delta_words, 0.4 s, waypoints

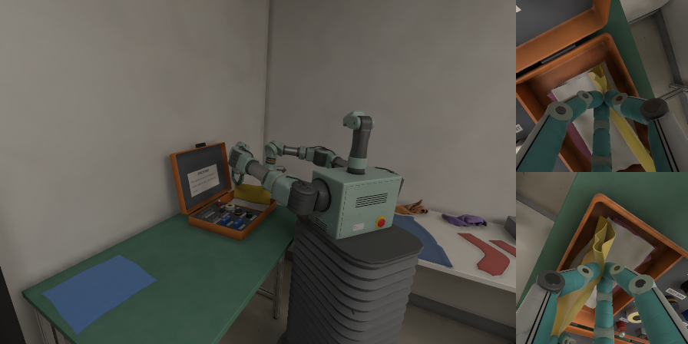R 68 487 1336, -11 99 -1, -42 -6 -91, 0, tips 0 -11 147, 6 3 149, -4 6 149. L -105 488 1398, -9 95 30, 39 -24 89, 0, tips 0 12 147, 6 -3 148, -4 -3 148. Base. Camera 622, 1 28 96, 100 -4 0

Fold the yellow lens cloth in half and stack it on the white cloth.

R right 4 down 1 away 8 ccw 1 open 20t500518490i474485481m524483481 L right 2 down 2 away 3 ccw 1 open 16t500482490i477514483m523514482 B500500500
